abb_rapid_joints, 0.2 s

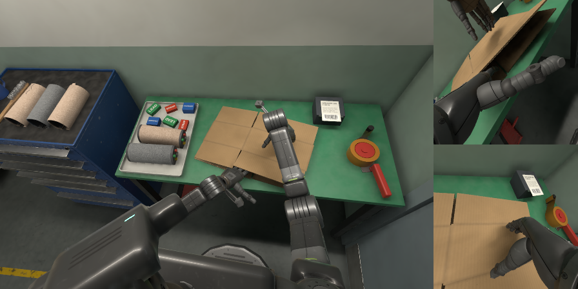R joints 46 5 -24 70 2 -97 68, 590 -155 87, -10 26 -96, 65 -72 -26, 96, tips 15 -12 123, 21 106 124, 4 105 126, -13 107 122, -28 104 102. L joints 18 12 -48 101 6 -66 23, 410 -13 -14, 4 -1 -100, -88 48 -4, 96, tips 123 -15 40, 27 -142 98, 3 -155 100, -19 -142 101, -17 -40 55. Torso joints 334. Base. Camera 32 -105 945, 51 19 -84, 17 -98 -12
T_ROB_R: MoveAbsJ [45.8,4.6,-23.8,69.7,1.9,-97.0,67.9], vmax, fine, tool0;
T_ROB_R: g_MoveTo 96.0;
T_ROB_R: Set_thumb [15.3,-12.1,123.0];
T_ROB_R: Set_index [21.1,105.7,124.2];
T_ROB_R: Set_middle [4.0,105.4,125.9];
T_ROB_R: Set_ring [-12.5,106.7,121.6];
T_ROB_R: Set_little [-28.2,104.4,102.2];
T_ROB_L: MoveAbsJ [17.8,12.3,-47.7,100.6,6.1,-66.0,23.0], vmax, fine, tool0;
T_ROB_L: g_MoveTo 96.0;
T_ROB_L: Set_thumb [123.4,-15.4,39.6];
T_ROB_L: Set_index [26.6,-142.0,98.2];
T_ROB_L: Set_middle [2.5,-154.5,100.4];
T_ROB_L: Set_ring [-19.0,-142.2,101.0];
T_ROB_L: Set_little [-17.0,-39.7,54.5];
Set_torso [333.7];
Set_base [0.0,0.0,0.0];

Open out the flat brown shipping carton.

T_ROB_R: MoveAbsJ [47.1,9.9,-20.4,69.6,11.9,-102.4,73.9], vmax, fine, tool0;
T_ROB_R: Set_thumb [15.3,-12.0,123.1];
T_ROB_R: Set_middle [4.1,105.8,125.8];
T_ROB_R: Set_ring [-12.6,106.7,121.6];
T_ROB_L: MoveAbsJ [21.5,10.0,-47.6,97.6,11.5,-75.0,21.4], vmax, fine, tool0;
T_ROB_L: Set_thumb [123.3,-14.9,40.2];
T_ROB_L: Set_index [27.7,-142.9,97.3];
T_ROB_L: Set_middle [2.5,-147.2,108.2];
T_ROB_L: Set_ring [-14.1,-139.8,103.3];
T_ROB_L: Set_little [-16.7,-39.1,55.1];
Set_base [0.0,0.1,0.0];
